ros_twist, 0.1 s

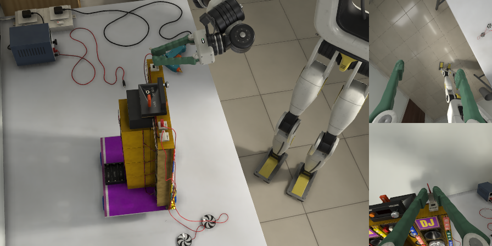R 639 -461 550, 65 -74 -19, -76 -65 -5, 12. L 567 477 788, 4 0 -100, 0 -100 0, 124. Camera 1373 30 1580, -48 -25 -84, -53 85 5

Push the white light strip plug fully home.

right_twist: {linear: {x: 0.003, y: 0.011, z: -0.041}, angular: {x: 0.00, y: 0.00, z: 0.00}}
right_gripper: {position: 0.000}
left_twist: {linear: {x: 0.000, y: 0.000, z: 0.000}, angular: {x: 0.00, y: 0.00, z: 0.00}}
left_gripper: {position: 0.124}
